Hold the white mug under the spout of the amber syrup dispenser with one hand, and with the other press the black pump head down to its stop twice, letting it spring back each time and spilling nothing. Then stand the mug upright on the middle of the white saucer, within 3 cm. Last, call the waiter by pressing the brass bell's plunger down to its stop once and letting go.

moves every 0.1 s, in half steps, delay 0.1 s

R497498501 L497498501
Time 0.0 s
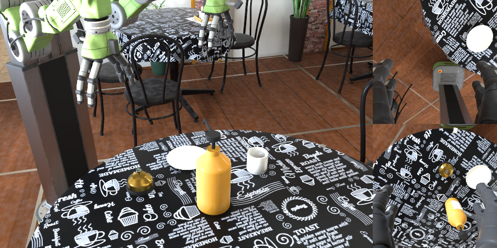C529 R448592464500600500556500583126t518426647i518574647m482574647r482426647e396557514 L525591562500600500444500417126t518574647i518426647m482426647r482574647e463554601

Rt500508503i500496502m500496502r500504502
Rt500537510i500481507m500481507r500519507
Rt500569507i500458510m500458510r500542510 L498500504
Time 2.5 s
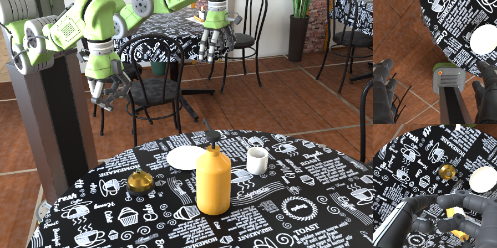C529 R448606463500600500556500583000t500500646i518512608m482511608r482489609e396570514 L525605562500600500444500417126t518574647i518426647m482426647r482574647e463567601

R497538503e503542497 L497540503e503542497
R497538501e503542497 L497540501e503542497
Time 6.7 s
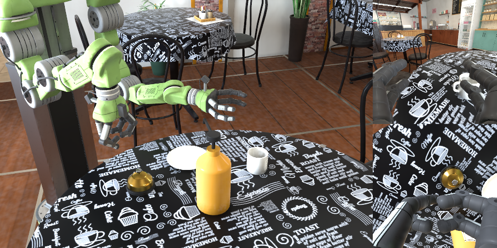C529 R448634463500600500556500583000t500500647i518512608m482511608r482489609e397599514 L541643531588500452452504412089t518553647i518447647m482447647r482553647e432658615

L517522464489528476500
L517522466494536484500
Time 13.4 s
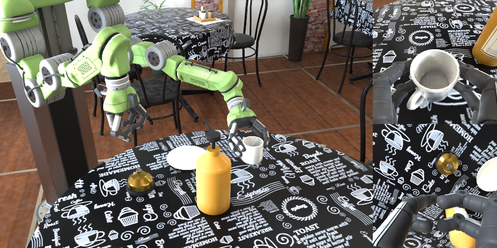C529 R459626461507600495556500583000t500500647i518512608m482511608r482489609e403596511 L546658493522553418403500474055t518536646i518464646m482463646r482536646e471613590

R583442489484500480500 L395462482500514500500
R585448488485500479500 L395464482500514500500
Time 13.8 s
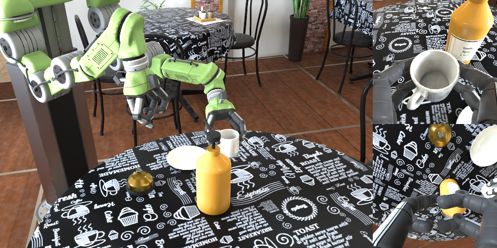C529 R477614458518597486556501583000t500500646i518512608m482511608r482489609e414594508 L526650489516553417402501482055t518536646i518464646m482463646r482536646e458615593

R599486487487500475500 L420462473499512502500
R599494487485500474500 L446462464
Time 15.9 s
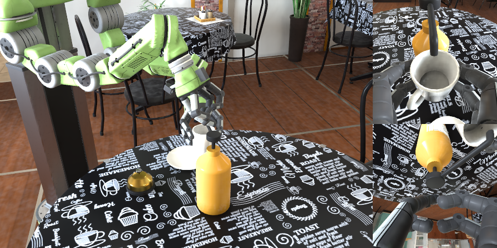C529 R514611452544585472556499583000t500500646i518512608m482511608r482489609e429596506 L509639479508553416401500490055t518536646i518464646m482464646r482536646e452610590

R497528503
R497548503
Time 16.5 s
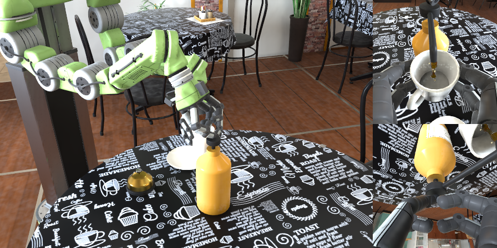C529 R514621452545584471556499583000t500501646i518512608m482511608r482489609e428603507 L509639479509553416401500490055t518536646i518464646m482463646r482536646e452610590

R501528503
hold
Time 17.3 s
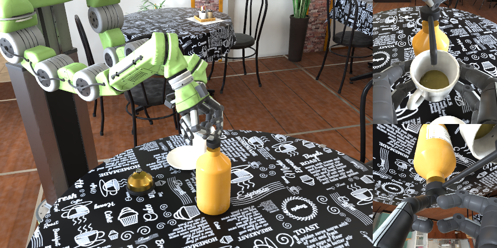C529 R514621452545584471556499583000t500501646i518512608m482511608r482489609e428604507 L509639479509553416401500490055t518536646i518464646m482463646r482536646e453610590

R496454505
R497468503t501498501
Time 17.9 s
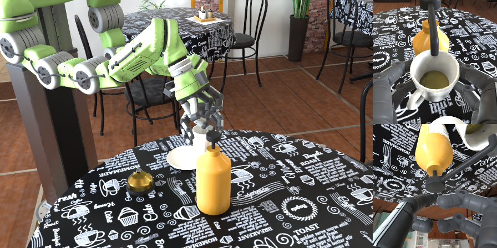C529 R513615452544585472556499583000t501499647i518512608m482511608r482489609e428598507 L509639479508553416401500490055t518536646i518464646m482464646r482536646e453610590

R500544500
R500546500
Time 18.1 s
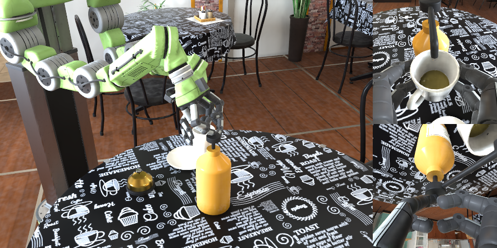C529 R514620452545585471556499583000t500501646i518512608m482511608r482489609e428603507 L509639479508553416401500490055t518536646i518464646m482463646r482536646e453610590

R502540501
R502530501
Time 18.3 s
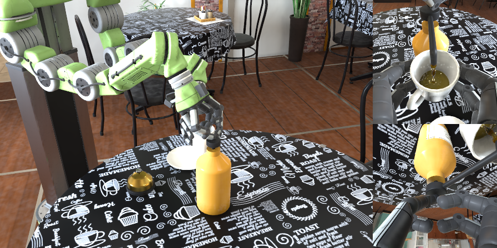C529 R514622452545584471556499583000t500501646i518512608m482511608r482489609e427604507 L509639479509553416401500490055t518536646i518464646m482464646r482536646e453610590

Rt500498502 L500500500
R503520503
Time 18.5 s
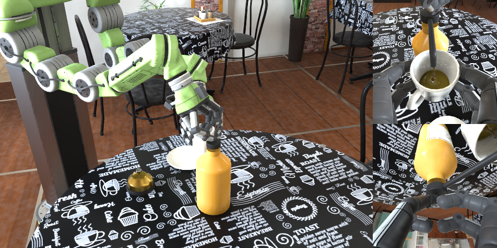C529 R513623452545584471556499583000t500502645i518512608m482511608r482489609e427605507 L509639479509553416401500490055t518536646i518464646m482463646r482536646e453610589

Rt500496503
Rt501495503
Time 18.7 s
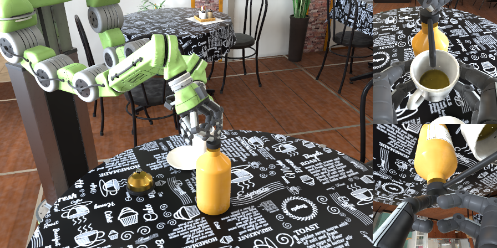C529 R514623452545584471556499583000t500503645i518512608m482511608r482489609e427605507 L509639479509553416401500490055t518536646i518464646m482464646r482536646e453610589

hold
R500506504t501494503
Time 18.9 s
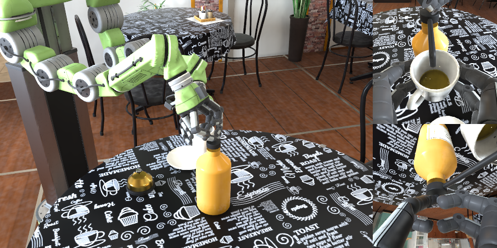C529 R514623452545584471556499583000t500503646i518512608m482511608r482489609e427605507 L509639479509553416401500490055t518536646i518464646m482464646r482536646e453610589

R498478504
R498452504t501494503
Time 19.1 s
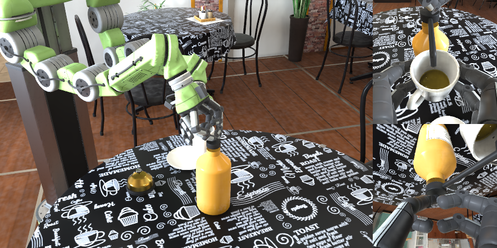C529 R514622452545584471556499583000t500501646i518512608m482511608r482489609e427605507 L509639479509553416401500490055t518536646i518464646m482464646r482536646e453610589

R497438503
R484448506500500500500t502495503 L497496503
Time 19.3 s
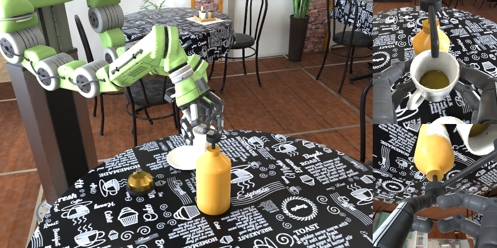C529 R514617452545585471556499583000t500499647i518512608m482511608r482489609e428601507 L510639479509553416401500490055t518536646i518464646m482463646r482536646e453610589

R462466512497500497500t500501500
R435490520493500495500t500503498 L493502517
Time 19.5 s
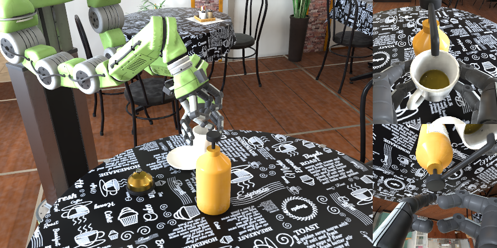C529 R512612453545585471556499583000t501496649i518512608m482511608r482489609e428598507 L509639478508553416401500490055t518536646i518464646m482464646r482536646e453610590

R413498526492500494500t499503498e480544507 L485516535e485540524
R400508531e472528510 L476532557e474568541
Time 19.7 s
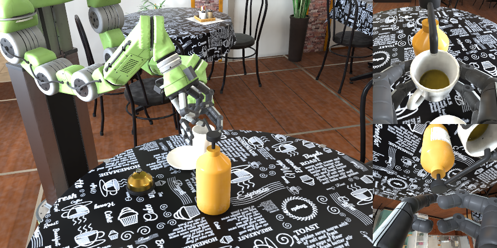C529 R505611455547583469556500583000t501499648i518512608m482511608r482489609e425604508 L509640480509553416401500490055t518536646i518464646m482463646r482536646e452611590

R398518535496502498500t500501499e467522512 L466544575e461570557
R405538536499502502500e465526516 L462550586e452558567
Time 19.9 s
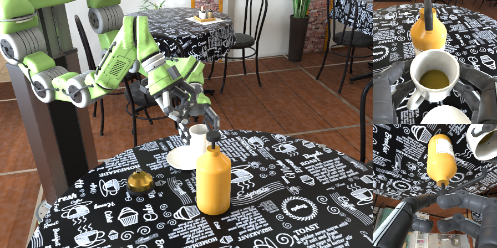C529 R495612458547582468556500583000t500499647i518512608m482511608r482489609e420611510 L506644486509553416401500490055t518536646i518464646m482464646r482536646e449618595

R415554536505500509500 L462554590
R425570533509500515500 L465558583
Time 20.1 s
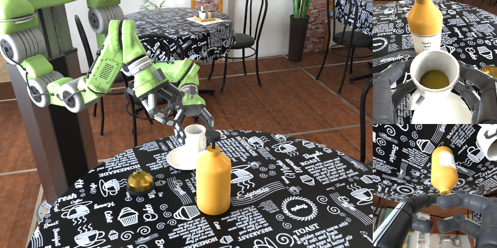C529 R486616461546583468556501583000t500500646i518512608m482511608r482489609e413616513 L502649496509553416401500489055t518536646i518464646m482464646r482536646e444624602

R435578531513500521500 L470568570
R439582531516500524500 L480570548
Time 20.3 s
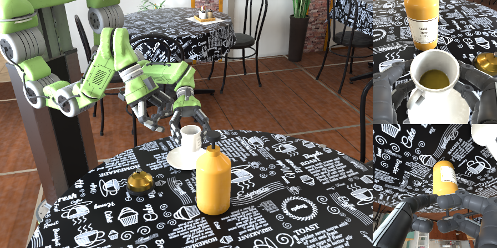C529 R478624465542586470556501583000t500500646i518512608m482511608r482489609e408622516 L499655504509553416401500490055t518536646i518464646m482464646r482536646e439628609

R442584530516500524500 L491564522
R442582530514500523500 L497550507
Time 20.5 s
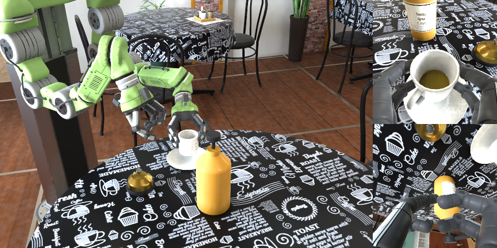C529 R472632468535590475556501583000t500500646i518512608m482511608r482489609e404625518 L497663508509553416401500490055t518536646i518464646m482464646r482536646e435631613

R443578528514500523500 L497534501
R450566527513500521500 L497520501
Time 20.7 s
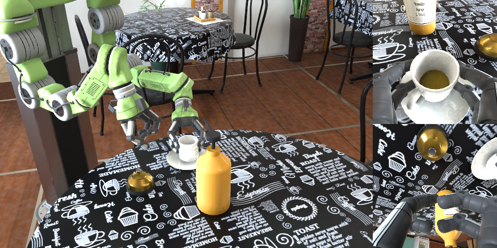C529 R467641471528594479556501583000t500500646i518512608m482511608r482489609e400628520 L497668508508553416401500490055t518536646i518464646m482464646r482536646e435633614

R461550520511500515500 L497508501
R475530513507500509500
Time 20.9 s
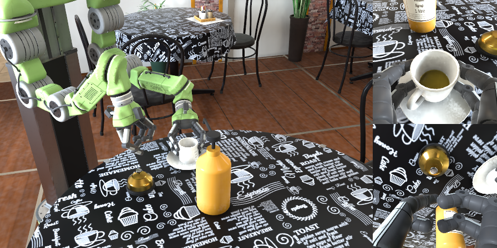C529 R462647474522596484556501583000t500500646i518512608m482511608r482489609e397630522 L497669508509553416401500490055t519536646i518464646m482464646r482536646e435634614

R489514506
L499502502
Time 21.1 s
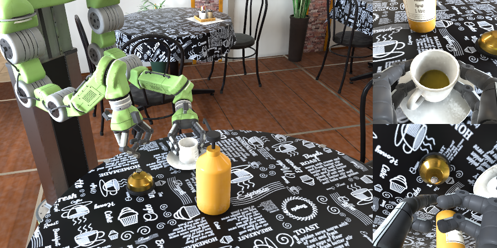C529 R459650475520597485556501583000t500500646i518512608m482511608r482489609e395630523 L497669508509553416401500490055t519536646i518464646m482464646r482536646e435634613

hold
hold
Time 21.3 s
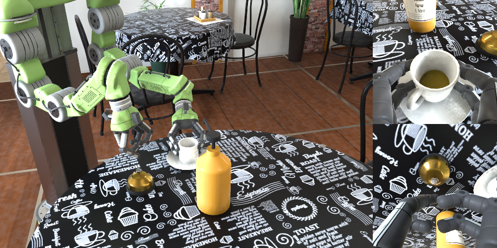C529 R459650475519597486556501583000t500500646i518512608m482511608r482489609e395630523 L497669508508553416401500490055t519536646i518464646m482464646r482536646e435634613

hold
hold
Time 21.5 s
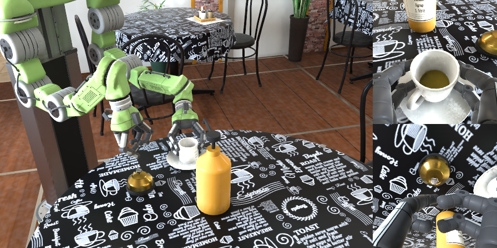C529 R459650475519597486556501583000t500500646i518512608m482511608r482489609e395630523 L497669508508553416401500490055t519536646i518464646m482464646r482536646e435634613

R500500500
hold
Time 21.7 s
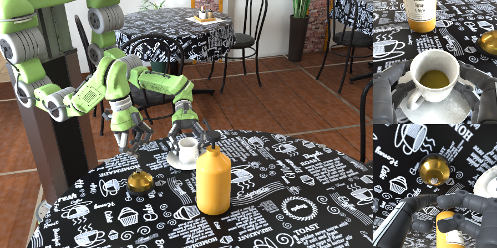C529 R460650475519597486556501583000t500500646i518512608m482511608r482489609e395630523 L497669508508553416401500490055t519536646i518464646m482464646r482536646e435634613

R500498500
hold
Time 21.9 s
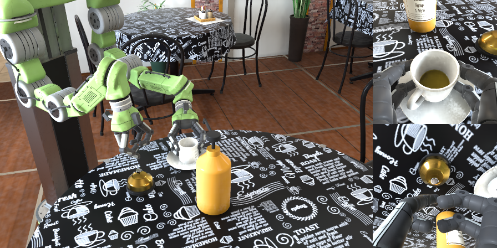C529 R460650475519597486556501583000t500500646i518512608m482511608r482489609e396630523 L497669508508553416401500490055t519536646i518464646m482464646r482536646e435634613

hold
Lt500487497i500519497m500519497r500480496
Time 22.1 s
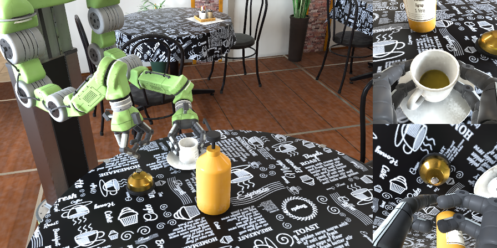C529 R460650474519597486556501583000t500500646i518512608m482511608r482489609e396630523 L497669508508553416401500490055t519536646i518464646m482464646r482536646e435634613

Lt500495499i500506499m500507499r500493499
Lt500501500i500499500m500499500r500501500
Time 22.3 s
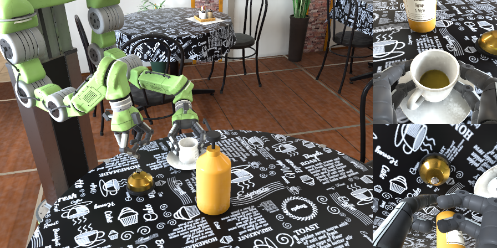C529 R460650474519597486556501583000t500500646i518512608m482511608r482489609e396630523 L497669508508553416401500490056t519536646i518464646m482463646r482537646e435634613

Lt500501500i500499500m500499500r500501500
Lt500502500i500499500m500499500r500501500
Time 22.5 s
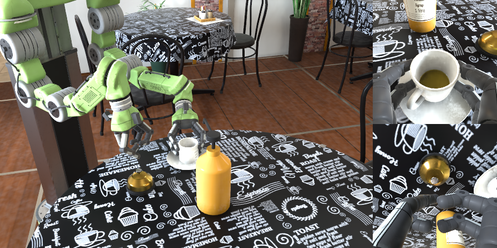C529 R460650474519597486556501583000t500500646i518512608m482511608r482489609e396630523 L497669508509553416401500490059t519537646i518462646m482462646r482538646e435634613

Lt500502500i500498500m500498500r500502500
Lt500506500i500495500m500495500r500505500
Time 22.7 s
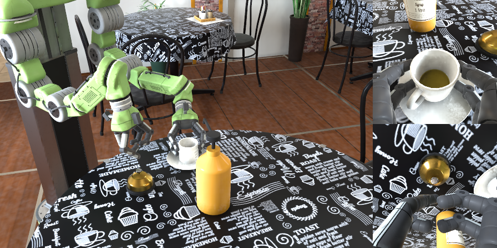C529 R460650474519597486556501583000t500500646i518512608m482511608r482489609e396630523 L497669508508553416401500490060t519538646i518462646m482461646r482539646e435634613

Lt500508500i500491500m500491500r500509500
Lm500493500r500507500
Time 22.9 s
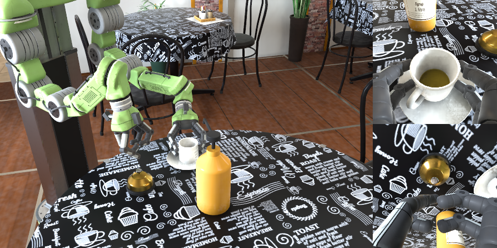C529 R460650474519597486556501583000t500500646i518512608m482511608r482489609e396630523 L497670508508553416401500490067t519542646i518459647m482459646r482542646e435634613

hold
Li500499500r500501500
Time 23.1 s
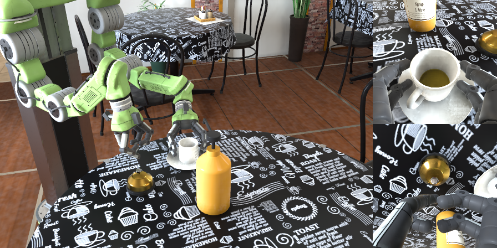C529 R460650474519597486556501583000t500500646i518512608m482511608r482489609e396630523 L497670508508553416401500490076t519546646i518454647m482454646r482546646e435634614

hold
hold
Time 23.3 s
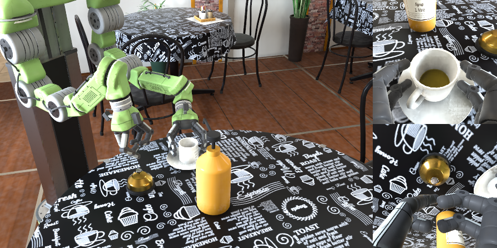C529 R460650474519597486556501583000t500500646i518512608m482511608r482489609e396630523 L497670508509553416401500490077t519547646i518453647m482453646r482547646e435634614

hold
hold
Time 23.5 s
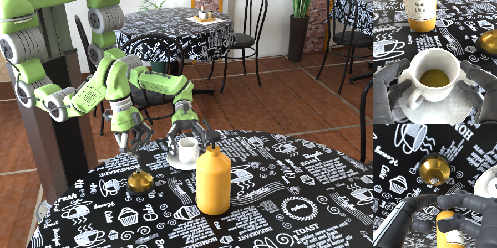C529 R460650474519597486556501583000t500500646i518512608m482511608r482489609e396630523 L497669508509553416401500490077t519547646i518453647m482453646r482547646e435634614

hold
hold
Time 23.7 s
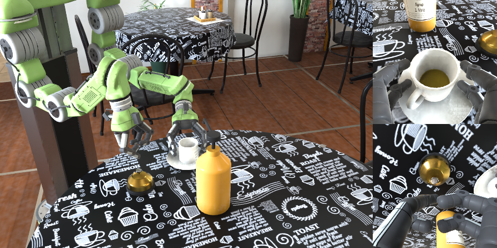C529 R460650474519597486556501583000t500500646i518512608m482511608r482489609e396630523 L497669508509553416401500490077t519547646i518453647m482453646r482547646e435634614

L498500499
hold
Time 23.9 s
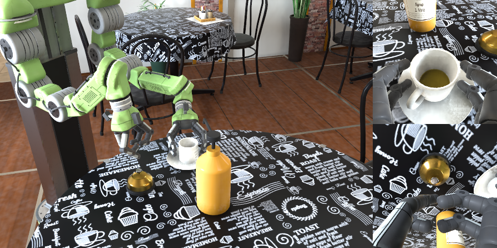C529 R460650474519597486556501583000t500500646i518512608m482511608r482489609e396630523 L497669508509553416401500490077t519547646i518453647m482453646r482547646e435634614

hold
L499498502
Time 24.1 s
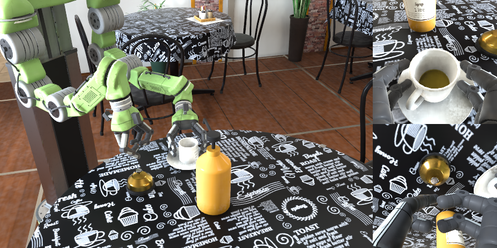C529 R460650474519597486556501583000t500500646i518512608m482511608r482489609e396630523 L497670508508553416401500490077t519547646i518453647m482453646r482547646e435634613

R499500502 L498494504t500503500i500498500m500498500r500502500
R497506501e503500499 L499476513t500508500i500492500m500492500r500508500e495506507
